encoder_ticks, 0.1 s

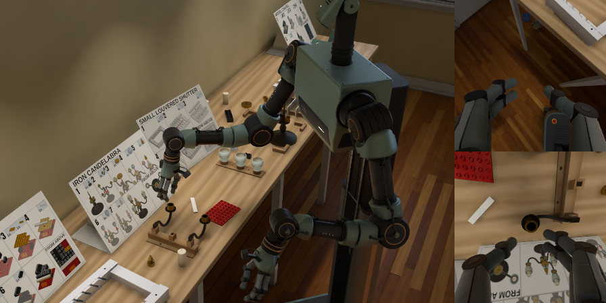R joints 20 6 77 7 -90 -47, 556 -280 128, 13 1 -99, 69 71 10, 42, tips 0 -30 145, 12 29 146, -12 29 147. L joints -14 20 120 10 -79 100, 448 327 188, 46 10 -88, 3 -99 -10, 42, tips 0 30 146, 12 -29 147, -12 -29 147. Torso joints 871. Base. Camera 851 1439 1424, -25 -81 -54, -96 29 0
2276,2119,2925,2127,1027,1513,42,0,-30,145,12,29,146,-12,29,147,1893,2280,3418,2157,1155,3189,42,0,30,146,12,-29,147,-12,-29,147,871,0,0,2048

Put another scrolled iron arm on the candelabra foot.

2309,2110,2879,2128,991,1509,42,0,-30,145,12,29,146,-12,29,146,1891,2280,3420,2157,1155,3190,42,0,30,146,12,-29,147,-12,-29,147,871,0,0,2048
